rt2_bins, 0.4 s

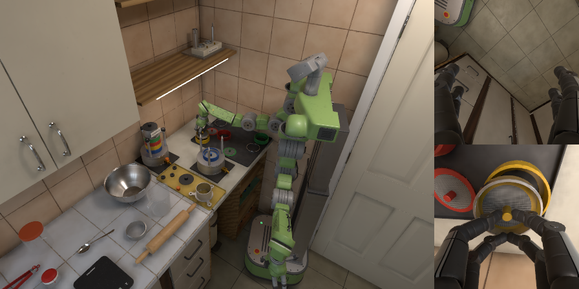R 682 -291 75, 21 -20 -96, 35 93 -12, 9, tips 18 -12 147, 18 13 147, -18 6 144, -18 -6 144. L 78 637 100, 0 0 -100, -45 89 0, 126, tips 18 74 147, 18 -74 147, -18 -74 147, -18 74 147. Base. Camera 173 1183 1221, 20 -75 -63, -97 -25 0

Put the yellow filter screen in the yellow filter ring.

0 127 137 124 123 128 128 255 128 128 128 128 128 128 128 128 128 128 128 128 128 128 128 128 128 128 0 128 128 128 128 128 128 128 128 128 128 128 128 128 128 128
